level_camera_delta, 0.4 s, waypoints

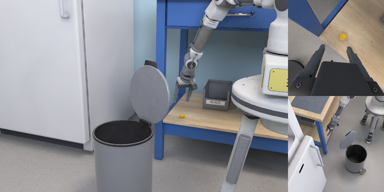R 192 484 1438, -10 91 40, 97 0 24, 60. Camera 607, 0 31 95, 100 0 0

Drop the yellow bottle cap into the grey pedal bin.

R525561532509493502500
